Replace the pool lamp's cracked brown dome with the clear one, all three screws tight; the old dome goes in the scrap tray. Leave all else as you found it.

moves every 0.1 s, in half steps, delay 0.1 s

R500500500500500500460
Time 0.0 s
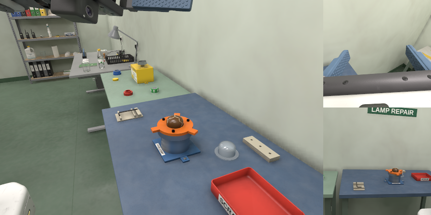C525 R504489299592509462467468411110e369461280

R501508507510502500460
R502522522524508502460
R503534533537512502460
R504540540545516503460
R504542545552518502460
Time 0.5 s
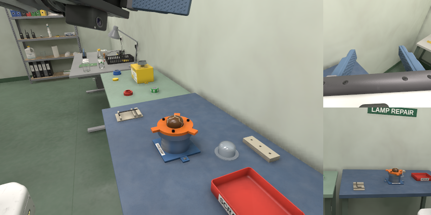C525 R504495305589519459460488409074e375460281

R504546550557522501460
R505548555560526502460
R504550558561528503461
R502552562564532504500
R502554564565536505500
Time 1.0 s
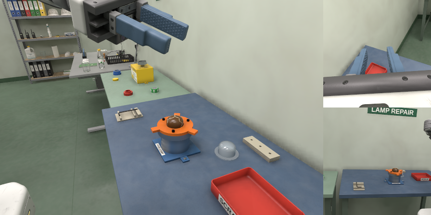C525 R505507319579543456441532426029e388457288

R503554569565540505500
R504554570565544505500
R503556572563548506500
R501558573560550509500
R501560573559552510500
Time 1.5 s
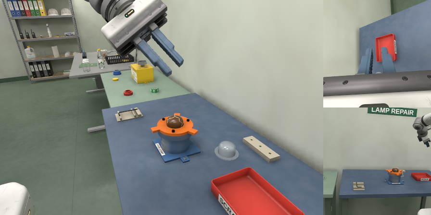C525 R505522337559571461419556480017e402458300

R501562573555554512500
R501562573551556513500
R501564573550556515500
R500568571545556516500
R499568567541556516500
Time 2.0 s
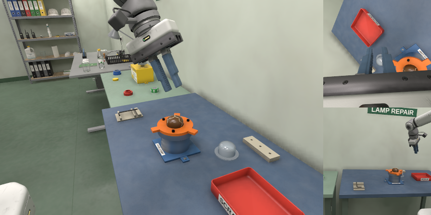C525 R506538355533591475420541544017e417461311

R499568564535554519500
R501568563533550520500
R500566558530548519500
R499564554525544519500
R499560547521540517500
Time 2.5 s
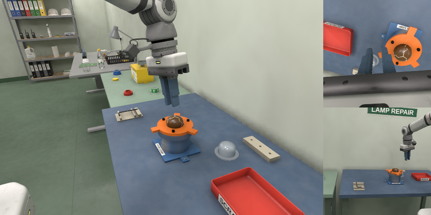C525 R505555370509599492444512582017e430467320

R499556541518534516500
R499538528511524511500
R500518516
R498504504501502502500
hold
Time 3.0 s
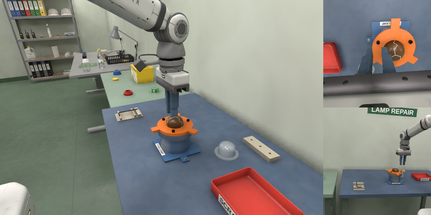C525 R505564377500600499459501591017e436471324

hold
R504524502
R507548505
R508564507500500500500
R507560505
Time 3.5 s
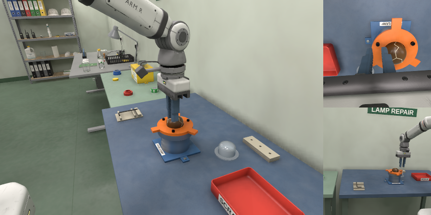C525 R506572377500600500459500591017e439473326

R501544502
R500528500
R500516500
R500512500
hold
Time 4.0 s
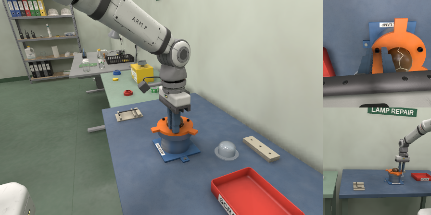C525 R507579378500600500459500591017e441476328

hold
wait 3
R497498500500500500484
R496498498500492500500
R497498500500450500500
R500498500503404500500
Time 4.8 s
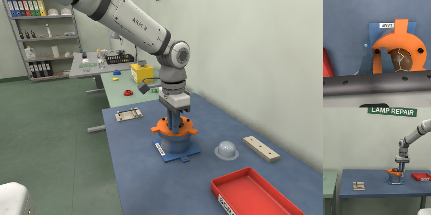C525 R506579378500600500455500589009e441475328

R500498500503378500500
R500498500502372499500
R500498500500370500500
R500498500500370500500
R500498500500370500500
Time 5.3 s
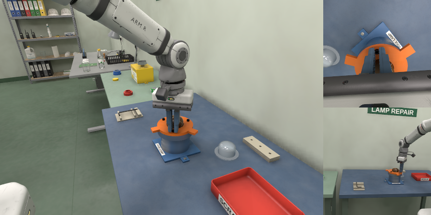C525 R506579378500600500400500505008e441475328

R500498500502370499500
R500498500503372500500
R500498500503372500500
R500498500502372499500
R500498500502370499500
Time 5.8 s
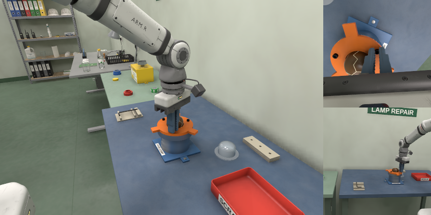C525 R506579378500600500452500412008e441475328

R500498500502370499500
R500498500502378499500
R500498500500420500500
hold
hold
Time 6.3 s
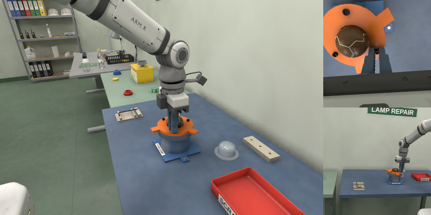C525 R506579378500600500540500409008e441475328

hold
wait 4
R500498500502500499510
R500498500502500499507
hold
R500498500
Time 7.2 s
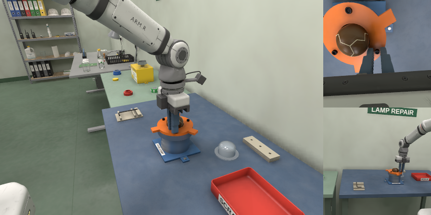C525 R506579378500600500540500409015e440475328

R500500500500526500500
R500500500498574501500
R499500498498612501500
R500500500498626501500
R500498500500628500500
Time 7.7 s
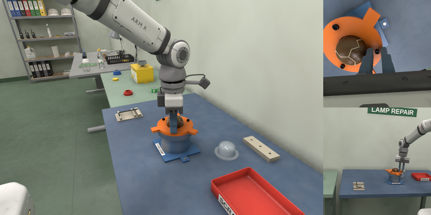C525 R506579378500600500477500403015e441475328

R500500500500630500500
R500500500499630498500
R499500498497628500500
R500498500498628501500
R500498500498628501500
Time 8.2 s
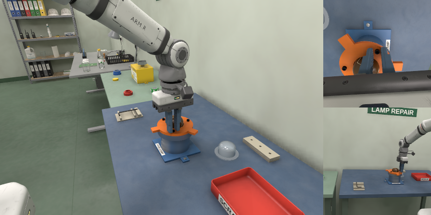C525 R506579378500600500402500479015e440475328

R500500500500630500500
R498500501500630500500
R500500500500630500500
R500500500498628501500
R500500500498628501500
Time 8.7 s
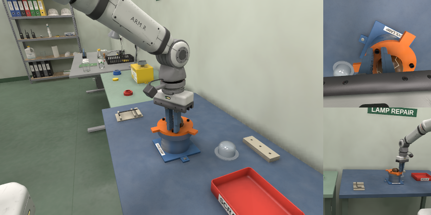C525 R506579378500600500439500579015e441475328

R499500498498628501500
R499498498500628500500
R500500500500630500500
R500500500499630498500
R500500500498628501500
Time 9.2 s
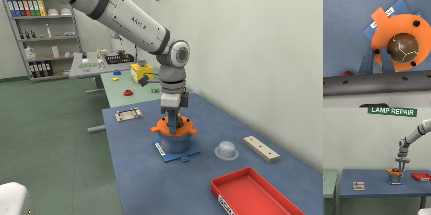C525 R506579378500600500544500590015e440475328

R500498500498628501500
R500498500498630501500
R500500500499630498500
R498500501499628498500
R500500500500628500500
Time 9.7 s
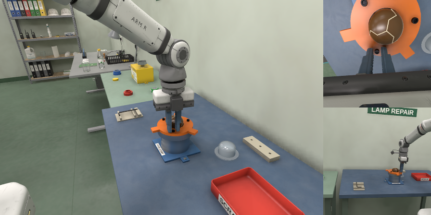C525 R506579378500600500600500499015e440475328

R500500500500628500500
R500500500500602500500
R499498498500554500500
R499498498500518500500
hold
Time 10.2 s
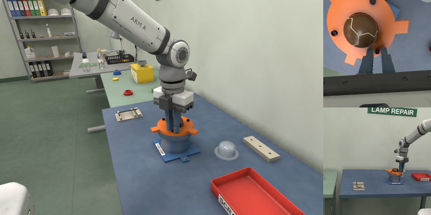C525 R506579377500600501577500436015e440475328

hold
hold
R500500500
hold
R500502500
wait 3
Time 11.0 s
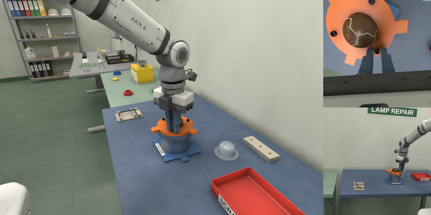C525 R506579378500600500577500436015e440475328

R500500500500500500485
hold
hold
hold
R500500500500472500500
R500500500500424500500
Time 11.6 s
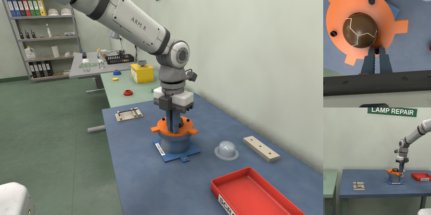C525 R506579378500600500577500436009e441475328

R500500500500388500500
R500500500500374500500
R500500500502372499500
R500500500503370500500
R500500500501372502500
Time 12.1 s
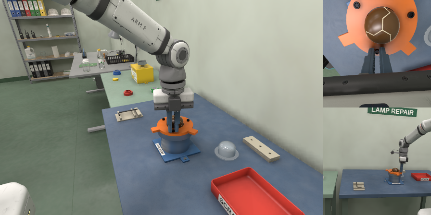C525 R506579378500600500596500529009e440475328

R500500500500372500500
R500500500500370500500
R500498500500370500500
R500498500500372500500
R500500500502372499500
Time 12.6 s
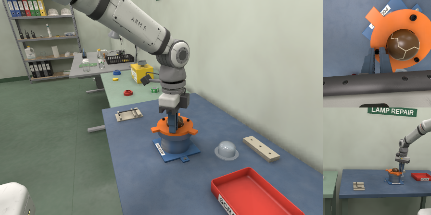C525 R506579378500600500515500599009e441475328

R500500500503370500500
R500500500501370502500
R500500500500372500500
R500498500502372499500
R500500500502372499500
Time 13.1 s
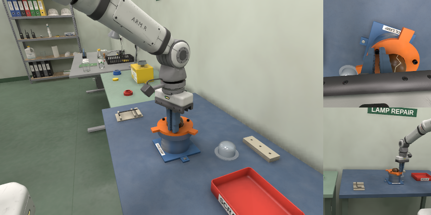C525 R506579378500600500418500557009e440475328

R500500500500370500500
R500500500500370500500
R500500500501370502500
R500500500501372502500
R500500500503372500500
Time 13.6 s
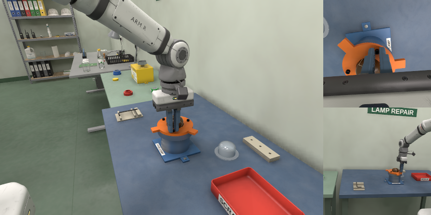C525 R506579378500600500413500450009e441475328

R500500500502372499500
R500500500502370499500
R500500500502370499500
R500500500502372499500
R500500500500398500500
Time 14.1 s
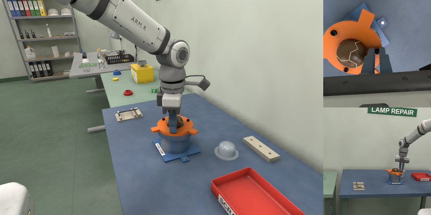C525 R506579378500600500507500400009e440475328

R500500500500446500500
hold
R500500500500498500500
hold
hold
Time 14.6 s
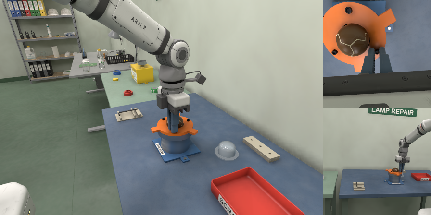C525 R506579378500600500541500409009e440475328

R500500500500500500510
R500500500500500500507
hold
hold
R500498500500508500500
R500498500500550500500
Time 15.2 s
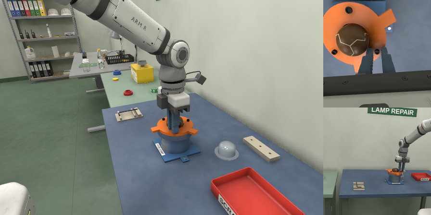C525 R506579378500600500541500409016e441475328

R500500500500596500500
R500500500500624500500
R500500500500628500500
R500498500500628500500
R500500500498628501500
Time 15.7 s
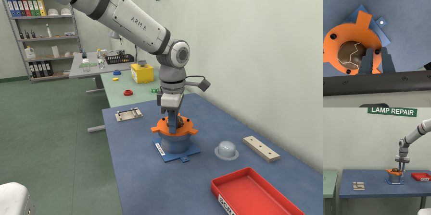C525 R506579378500600501456501410016e440475328

R500500500498630501500
R500500500498630501500
R499498498497630500500
R499498498497628500500
R500500500500628500500
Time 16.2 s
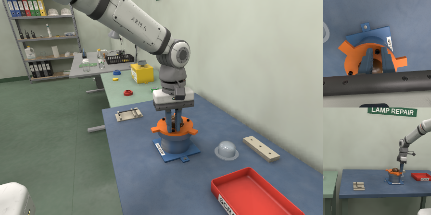C525 R506579377500600500400500501016e440475328

R500500500500628500500
R500500500498630501500
R498500501498630501500
R498500501500628500500
R500500500499628498500
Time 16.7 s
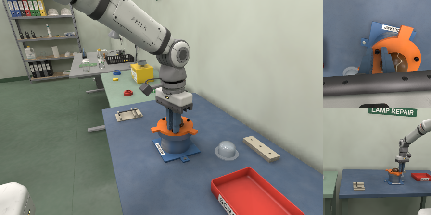C525 R506579378500600500458500591016e440475328

R500498500498630501500
R500500500498630501500
R500500500500628500500
R500500500499628498500
R500500500500628500500
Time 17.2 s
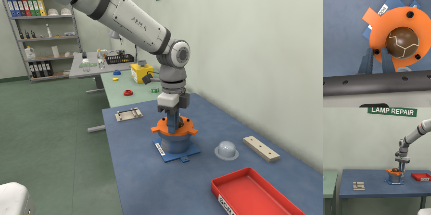C525 R506579378500600500563500578016e440475328

R500500500500630500500
R499498498498630501500
R499498498498628501500
R500500500498628501500
R500500500499620498500
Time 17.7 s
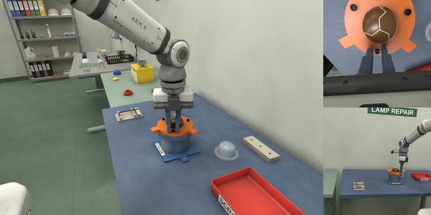C525 R506579378500600500597501477016e441475328

R500500500499580498500
hold
R500500500500506500500
hold
hold
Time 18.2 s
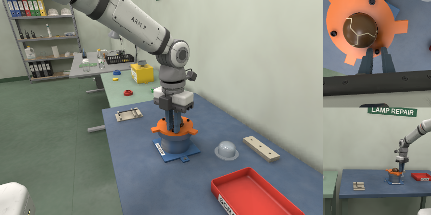C525 R506579378500600500577500436016e440475328

R500498500500500500485
hold
hold
hold
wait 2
R500500500500472500500
